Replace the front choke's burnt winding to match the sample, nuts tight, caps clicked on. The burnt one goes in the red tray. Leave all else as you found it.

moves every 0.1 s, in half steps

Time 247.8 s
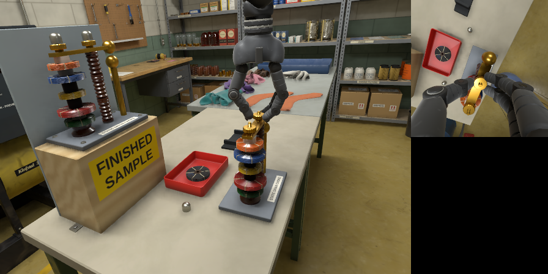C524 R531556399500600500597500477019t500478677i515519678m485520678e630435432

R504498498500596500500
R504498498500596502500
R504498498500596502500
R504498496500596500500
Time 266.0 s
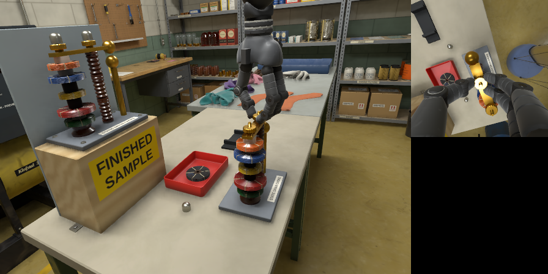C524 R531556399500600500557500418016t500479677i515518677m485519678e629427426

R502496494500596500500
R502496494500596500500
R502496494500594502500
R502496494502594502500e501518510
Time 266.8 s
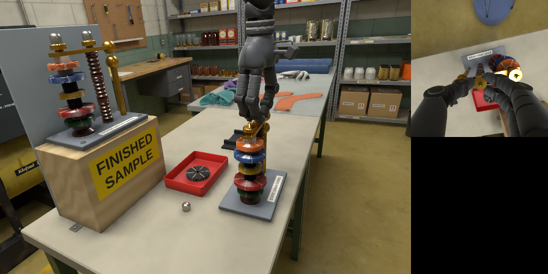C524 R532556399500600500425500434016t500479677i515517677m485519678e630434431

R500496494500594502500
R500496494500594502500
R500496494500596500500e501516508
R500496494500596500500
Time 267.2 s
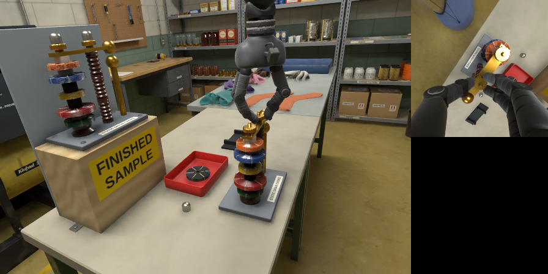C524 R532556398500600500400500500016t500479677i515517677m485519678e630438433

R500496494500594502500e500514506
R500496496500584502500e501482492
R500496496500568502500e497474486
R500496496502542500500t500515494i500493498
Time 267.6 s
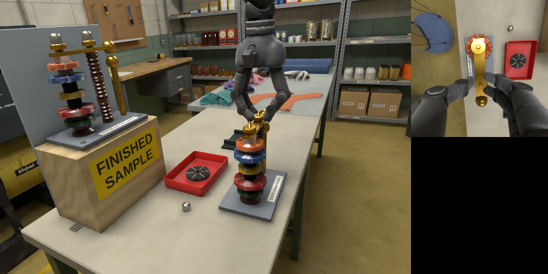C524 R532556398500600500416500554016t500479677i515517677m485519678e629435432

R500496496500516500500
hold
R502496498
Rt500512496i500494498m500491497
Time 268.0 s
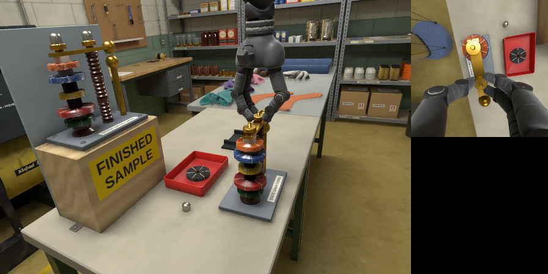C524 R532556398500600500424500565016t500480676i515518677m485519678e629435431

Rt500504498i500498499m500497499
R500496498500496500500t500499500i500501500m500501500
R500496498500490500500t500498500i500502500m500502500
R502496496500484500500t500497500i500503500m500503500
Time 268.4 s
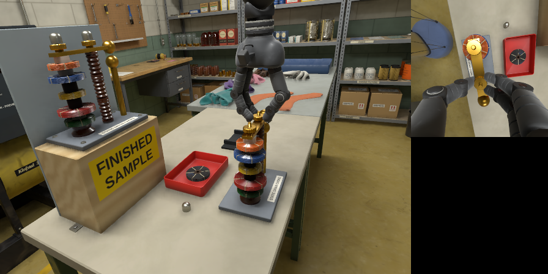C524 R532556398500600500422500562020t500477677i515519678m485521678e629434431

R502496496500464500500t500497500i500504500m500504500
R502496498500440500500t500496500i500505500m500504500
R502498498500422500500m500504500
R502498498500412500500m500502500
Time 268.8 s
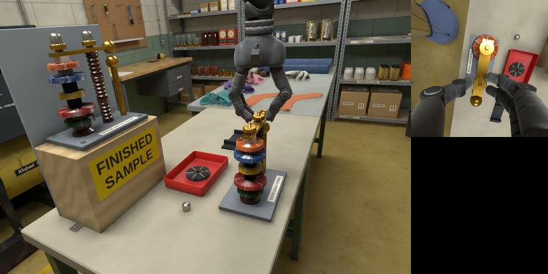C524 R532556398500600500406500533028t500474677i515523678m485525678e629433430

R504498500500408500500
R504496500500406500500m500499500e503486492
R502496500500406500500
R500496498500408500500
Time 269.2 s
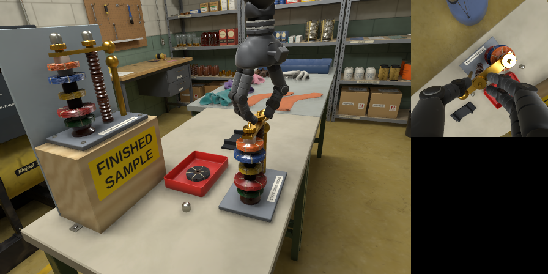C524 R532556398500600500410500457030t500473677i515525678m485526678e629429428

R500498498500406500500
R500496498500406500500i500501501
R502496498500408500500e495484488
R502496498500406498500i500501500
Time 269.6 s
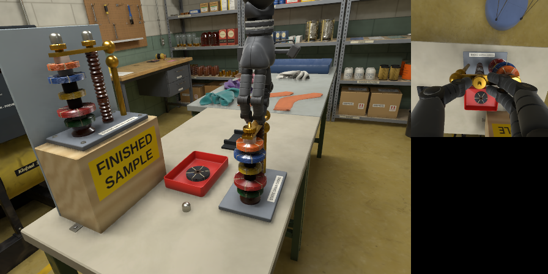C524 R531556399500600500460500408030t500473677i515526678m485525678e628425426

R500496498500406500500
R500496498500408500500
R502496498500404500500
R500498498500402500500e495484486
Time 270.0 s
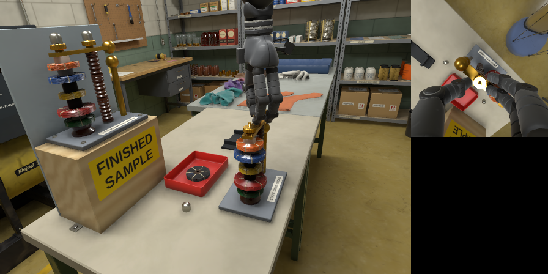C524 R531556398500600500530500405030t500473677i515526678m485525678e627421423

R500496498500402500500
R500496496500402500500
R502496496500402500500
R502498496500404500500
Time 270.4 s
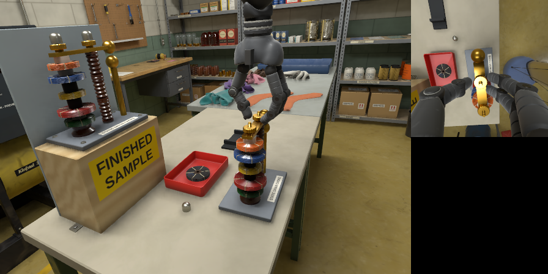C524 R531556398500600500587500450030t500473677i515526678m485525678e626417419

R502496496500404500500e493482486
R502496496500402500500
R502496496500400500500
R504498496500404500500
